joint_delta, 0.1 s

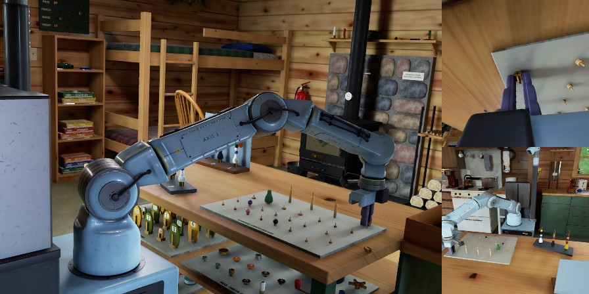R joints 16 62 -20 52 -5 82 32, 687 -275 23, -1 0 -100, -100 -3 1, 11. Torso joints 465. Base. Camera -426 -871 432, 67 72 -19, 74 -67 6

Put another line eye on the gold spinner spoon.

R499493498497494512497489 B500500500
